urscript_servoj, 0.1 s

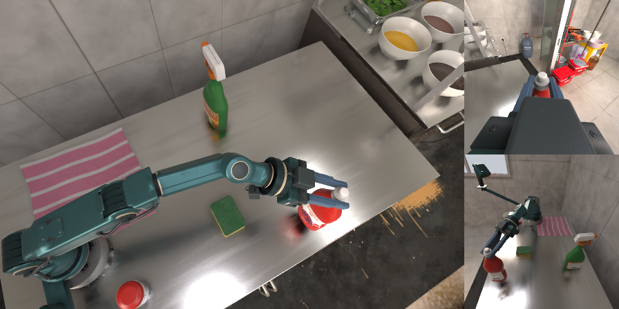R joints 7 60 35 -54 31 60, 579 -193 1047, 77 -51 -38, -55 -83 0, 30. Camera 303 -205 1551, 23 34 -91, 88 -47 4
servoj([0.1240, 1.0509, 0.6094, -0.9349, 0.5389, 1.0479])
rq_move(159)

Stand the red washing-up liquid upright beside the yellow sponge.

servoj([0.1223, 1.0534, 0.6002, -0.9324, 0.5426, 1.0429])
rq_move(191)
